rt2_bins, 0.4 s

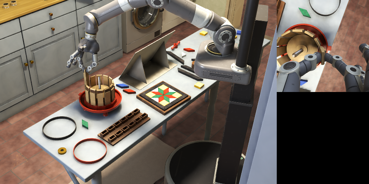R 750 164 1016, 11 24 -96, 98 -16 8, 2, tips 0 -14 175, 30 94 176, 0 11 177, -30 94 176. Base. Camera -11 1821 2147, 22 -78 -58, -96 -27 1

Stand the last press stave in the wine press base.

0 128 128 103 128 128 128 255 128 128 128 128 128 128 128 128 128 128 128 128 128 128 128
